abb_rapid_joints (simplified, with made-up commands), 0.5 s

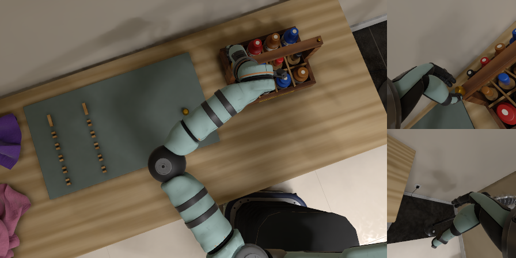R joints 126 121 -97 131 -124 89 -153, 418 -405 1053, 0 0 -100, 96 -30 0, 81, tips 13 -10 103, 18 89 104, 3 90 105. L joints 88 62 -57 95 93 -110 107, 624 240 1001, 0 1 -100, -92 -38 0, 27, tips 13 -20 104, 18 -59 105, 4 -59 105. Torso joints 181. Base. Camera 315 356 1978, 12 0 -99, 1 -100 0
T_ROB_R: MoveAbsJ [126.1,121.3,-96.7,130.5,-124.0,89.1,-152.5], v10, fine, tool0;
T_ROB_R: g_MoveTo 80.6;
T_ROB_R: Set_thumb [12.6,-10.3,103.3];
T_ROB_R: Set_index [17.8,89.0,104.3];
T_ROB_R: Set_middle [3.4,89.6,105.3];
T_ROB_L: MoveAbsJ [88.5,62.2,-56.9,95.1,93.2,-110.1,107.0], v10, fine, tool0;
T_ROB_L: g_MoveTo 26.6;
T_ROB_L: Set_thumb [12.5,-19.9,104.3];
T_ROB_L: Set_index [17.6,-59.0,105.4];
T_ROB_L: Set_middle [3.6,-59.2,105.5];
Set_torso [180.8];
Set_base [0.0,0.0,0.0];

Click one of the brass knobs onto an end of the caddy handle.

T_ROB_R: MoveAbsJ [126.0,121.3,-96.7,130.5,-124.0,89.0,-152.5], v10, fine, tool0;
T_ROB_L: MoveAbsJ [86.8,61.9,-57.2,95.6,91.1,-108.5,107.1], v40, fine, tool0;
T_ROB_L: g_MoveTo 27.1;
T_ROB_L: Set_thumb [12.5,-19.7,104.5];
T_ROB_L: Set_index [17.6,-59.3,105.4];
T_ROB_L: Set_middle [3.6,-59.5,105.4];
Set_base [0.2,0.0,0.0];
